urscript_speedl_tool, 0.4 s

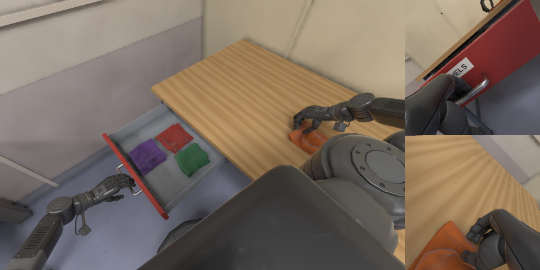R 426 585 443, 1 100 0, -70 0 72, 21, tips 15 29 125, 21 64 126, 4 66 126, -13 64 122, -28 66 109. L -319 744 226, 31 91 29, -67 42 -61, 56, tips 15 -11 124, 21 -82 126, 4 -82 125, -13 -83 122, -28 -85 109. Base. Head -34 54. Camera 1417, 1 82 57, 100 -1 0

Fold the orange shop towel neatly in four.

speedl(in_tool([-0.005, -0.023, -0.059, 0.00, 0.00, 0.00]), a=5) # right
rq_move(179) # right
set_thumb([0.000, -0.010, 0.000]) # right
set_index([0.000, 0.010, 0.001]) # right
set_middle([0.000, 0.010, 0.000]) # right
set_ring([0.000, 0.012, 0.000]) # right
set_little([0.000, 0.011, 0.000]) # right
speedl(in_tool([0.000, 0.000, 0.000, 0.00, 0.00, 0.00]), a=5) # left
rq_move(105) # left
set_thumb([0.000, 0.000, 0.000]) # left
set_index([0.000, 0.000, 0.000]) # left
set_middle([0.000, 0.000, 0.000]) # left
set_ring([0.000, 0.000, 0.000]) # left
set_little([0.000, 0.000, 0.000]) # left
set_base([0.000, 0.000, 0.000])
set_head([0.00, 0.00])
